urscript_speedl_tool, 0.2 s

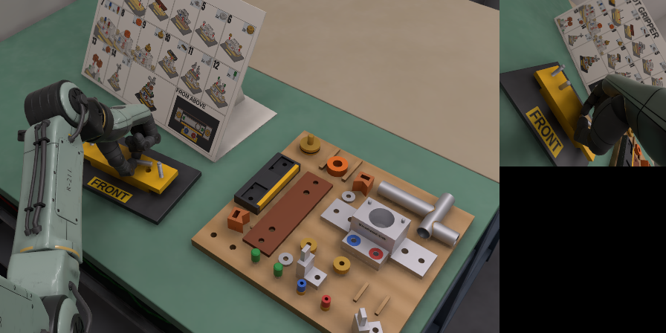R -209 772 741, 25 97 -6, 24 0 97, 0, tips 22 43 129, 25 67 131, 8 53 82, -14 49 72. Base. Camera 819, 0 73 69, 100 1 0

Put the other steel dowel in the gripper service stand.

speedl(in_tool([0.030, 0.004, 0.005, 0.00, 0.00, 0.00]), a=5)
rq_move(255)
set_thumb([0.000, 0.000, 0.000])
set_index([0.000, 0.000, 0.000])
set_middle([0.000, 0.000, 0.000])
set_ring([0.000, 0.000, 0.000])
set_base([0.000, 0.000, 0.00])
